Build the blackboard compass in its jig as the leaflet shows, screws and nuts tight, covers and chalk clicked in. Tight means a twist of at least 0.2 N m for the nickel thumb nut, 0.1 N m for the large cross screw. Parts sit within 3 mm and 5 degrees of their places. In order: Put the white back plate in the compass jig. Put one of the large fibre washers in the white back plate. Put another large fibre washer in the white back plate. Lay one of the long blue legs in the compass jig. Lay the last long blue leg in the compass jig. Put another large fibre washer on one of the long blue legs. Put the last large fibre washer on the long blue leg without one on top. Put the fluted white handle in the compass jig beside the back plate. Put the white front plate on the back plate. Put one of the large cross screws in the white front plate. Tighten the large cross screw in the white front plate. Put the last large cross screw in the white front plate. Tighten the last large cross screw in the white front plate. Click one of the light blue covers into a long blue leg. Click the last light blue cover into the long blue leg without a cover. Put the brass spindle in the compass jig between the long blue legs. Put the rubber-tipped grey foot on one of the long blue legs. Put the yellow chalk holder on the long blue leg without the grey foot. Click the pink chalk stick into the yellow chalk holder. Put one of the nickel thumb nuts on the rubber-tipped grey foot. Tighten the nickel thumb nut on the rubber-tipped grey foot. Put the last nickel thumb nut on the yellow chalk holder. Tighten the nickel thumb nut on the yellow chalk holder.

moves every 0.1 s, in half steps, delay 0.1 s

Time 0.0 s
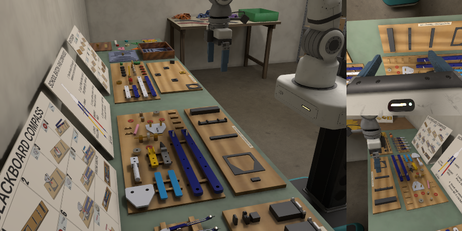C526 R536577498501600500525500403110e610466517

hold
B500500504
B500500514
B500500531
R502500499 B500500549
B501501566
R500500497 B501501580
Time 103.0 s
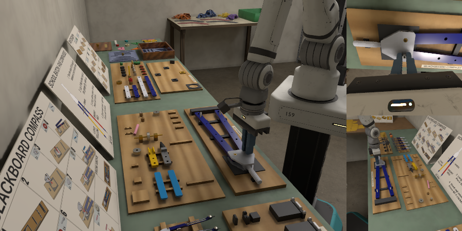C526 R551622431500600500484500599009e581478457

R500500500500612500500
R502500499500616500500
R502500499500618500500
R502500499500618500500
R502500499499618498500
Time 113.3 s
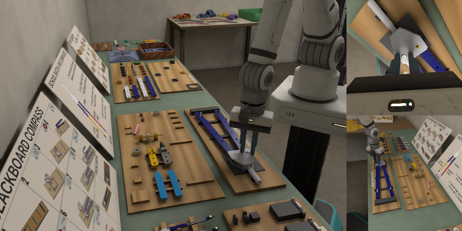C526 R552622431500600501408500539018e581479457

R500500500500410500500
R500500500500388500500
R500500500500384500500
R500500500500382500500
R500498500500382500500
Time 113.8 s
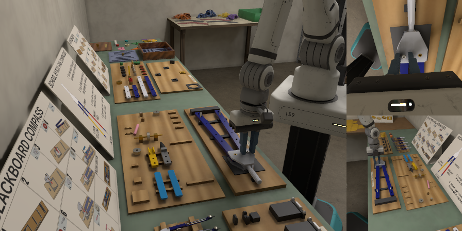C526 R552622431500600500410500457018e581479457

R500498500500382500500
R500500500500384500500
R500500500500384500500
R500500500500382500500
R501500502500382500500
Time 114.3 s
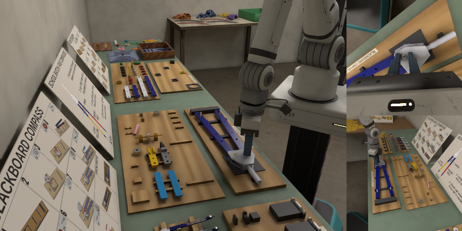C526 R552622431500600500503500400018e581479457

R501500502501382502500
R500500500501382502500
R500498500500382500500
R500500500500384500500
R500500500500384500500
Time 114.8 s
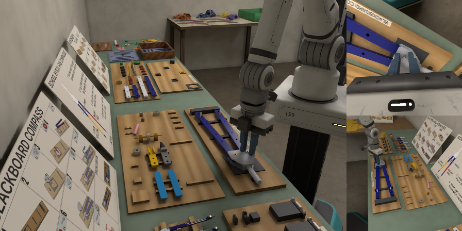C526 R552622431500600500583500445018e581479457

R500500500501382502500
R500500500501382502500
R500500500500382500500
R500500500500382500500
R498498501500382500500
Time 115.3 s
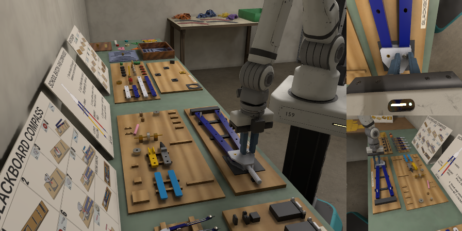C526 R552622431501600500589499546018e581479457

R500498500500382500500
R500500500500384500500
R500500500500384500500
R500500500500382500500
R500500500500390500500
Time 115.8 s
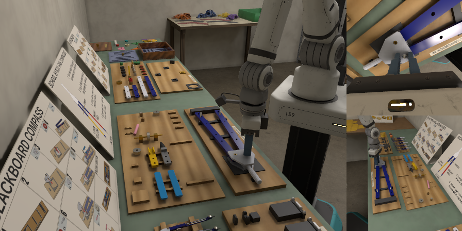C526 R552622431501600500493500600018e581479457

R500500500500430500500
R500500500498472501500
hold
hold
R500498500500502500482
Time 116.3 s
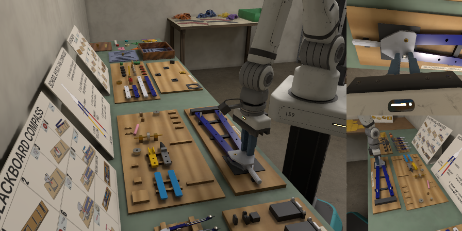C526 R552622431500600500462500593018e581479457

hold
hold
hold
R500500500500508500500
R500500500500546500500
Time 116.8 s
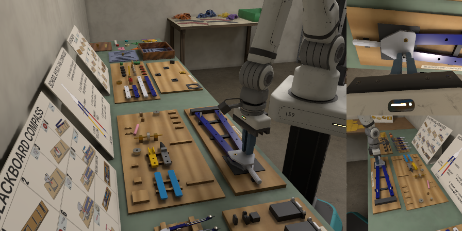C526 R552622431500600500463500593009e581479457

R500500500500588500500
R500500500500610500500
R500500500500616500500
R500500500500616500500
R500500500500616500500
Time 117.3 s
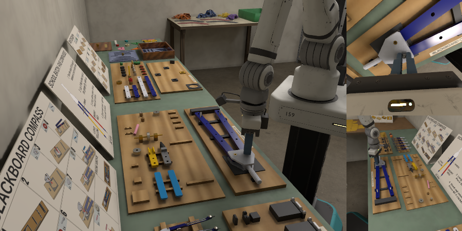C526 R552622431500600500544500590009e581479457

R502500499499616498500
R502500499499618498500
R499500498500618500500
R499500498500616500500
R499500498500616500500
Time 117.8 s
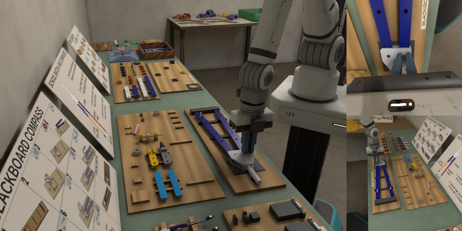C526 R552622431500600501600500506009e581479457

R499500498499616498500
R500500497500616500500
R499500498498616501500
R499500498498616501500
R499500498497618500500
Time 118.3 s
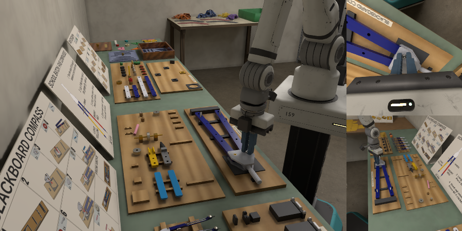C526 R552622431500600501556500417009e581479457

R499500498499618498500
R499500498500616500500
R500500500500616500500
R500500500500610500500
R500500500500572500500
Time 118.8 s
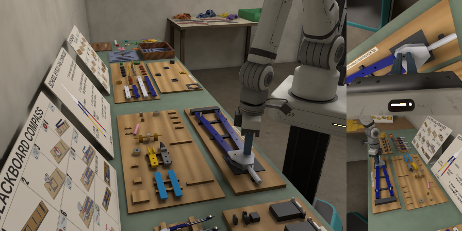C526 R552622431500600501456501410009e581479457

hold
hold
hold
R502500499498516501500
R502500499498530501500
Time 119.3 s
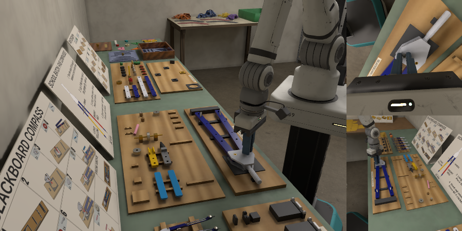C526 R552622431500600501437501422009e581479457

R500500500500526500500
hold
hold
hold
R500500500500516500500
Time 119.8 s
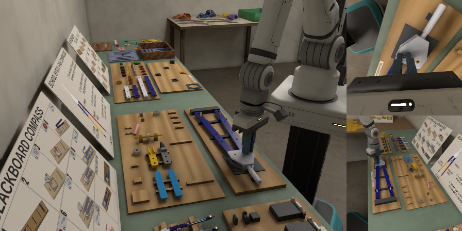C526 R552622431500600501427501432009e581479457

R500500500500530500500
R500500500500526500500
hold
hold
hold
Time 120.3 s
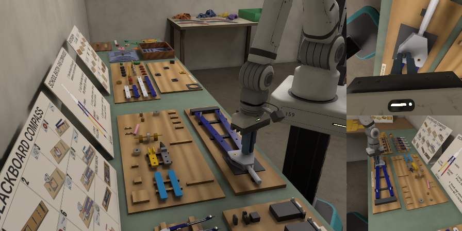C526 R552622431500600501417501444009e581479457

R500500500500516500500
R500500500500530500500
R500500500498524501500
R500500500498510501500
hold
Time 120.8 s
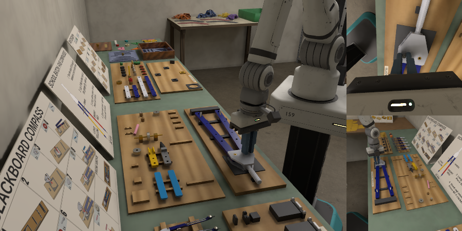C526 R552622431500600500410500456009e581479457

hold
R500500500500500500515
R500500500500500500509
hold
hold
hold
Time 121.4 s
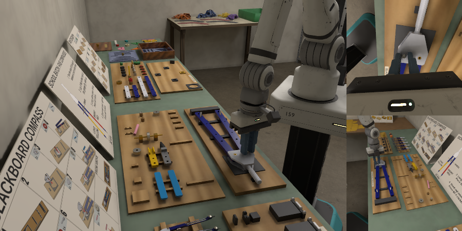C526 R552622431500600500410500456018e581479457

hold
R500496500
R500492500
R500488500
R500488500
R500490500
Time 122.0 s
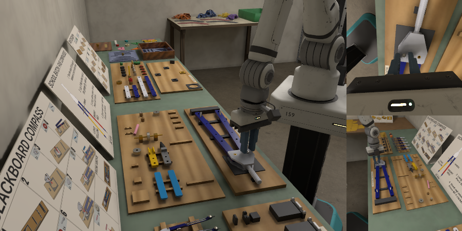C526 R552620431500600500410500456018e582478458

hold
hold
hold
R500500500500500500482
hold
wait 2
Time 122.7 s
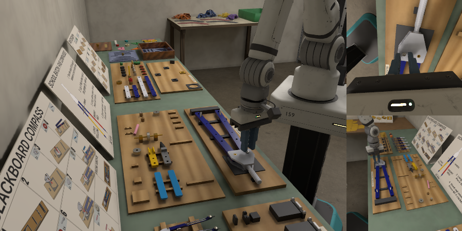C526 R552620431500600500410500456008e582477458

hold
hold
R500502500
R500510500
R500516500
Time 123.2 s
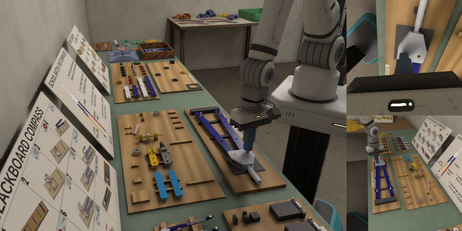C526 R552621431500600500410500456000e582478458

R501518502
R501518502
R501526502
R501530502502510499500
R501530502502526499500
